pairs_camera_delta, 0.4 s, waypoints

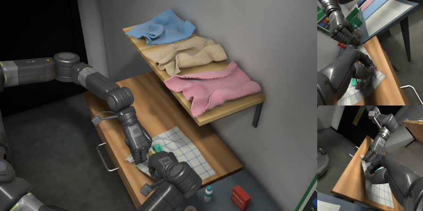R -8 223 1121, -10 55 83, -41 -78 47, 0, tips 17 40 125, 24 52 125, 8 49 126, -10 43 56, -22 42 51. L -77 187 1222, 2 75 66, -56 -53 63, 0, tips 16 -43 123, 23 -57 125, 5 -53 123, -10 -43 56, -22 -42 51. Base. Camera 1771, -1 -73 -68

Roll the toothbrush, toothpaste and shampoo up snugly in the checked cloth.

R: position x=+0 y=-1 z=+0 rotation rx=-0.5 ry=-0.2 rz=-0.3 thumb thumb_x=+1 thumb_y=+23 thumb_z=-10 index index_x=-2 index_y=-9 index_z=-3 middle middle_x=-3 middle_y=-13 middle_z=-7 ring ring_x=+0 ring_y=+0 ring_z=+0 little little_x=+1 little_y=-1 little_z=+1 | L: position x=+7 y=-19 z=-7 rotation rx=-5.9 ry=+3.5 rz=-1.1 thumb thumb_x=+1 thumb_y=-15 thumb_z=-6 index index_x=-1 index_y=+8 index_z=-3 middle middle_x=+0 middle_y=+6 middle_z=-3 ring ring_x=+0 ring_y=+0 ring_z=+0 little little_x=+0 little_y=+0 little_z=+0 | base forward=+0 left=+0 turn_left=+0.0
